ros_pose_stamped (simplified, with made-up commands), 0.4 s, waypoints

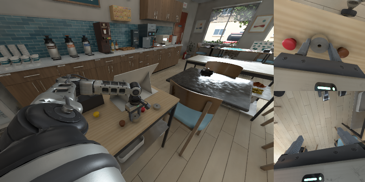R 312 -256 445, 0 0 -100, 0 100 0, 110. L 365 376 24, -1 0 -100, -100 2 1, 55. Base. Head 48 32. Camera 100 66 479, 57 63 -54, 74 -67 0
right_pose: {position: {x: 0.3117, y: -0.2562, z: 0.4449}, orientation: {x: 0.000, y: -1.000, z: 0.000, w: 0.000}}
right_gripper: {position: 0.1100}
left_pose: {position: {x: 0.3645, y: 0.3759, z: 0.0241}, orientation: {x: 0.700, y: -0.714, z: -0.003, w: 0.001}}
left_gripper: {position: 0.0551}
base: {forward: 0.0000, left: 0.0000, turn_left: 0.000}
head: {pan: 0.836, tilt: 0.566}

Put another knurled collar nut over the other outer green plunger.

right_pose: {position: {x: 0.3114, y: -0.2564, z: 0.4450}, orientation: {x: 0.000, y: -1.000, z: 0.000, w: 0.000}}
left_pose: {position: {x: 0.2738, y: 0.4415, z: 0.1149}, orientation: {x: 0.728, y: -0.685, z: -0.002, w: 0.002}}
left_gripper: {position: 0.0447}
head: {pan: 0.833, tilt: 0.566}
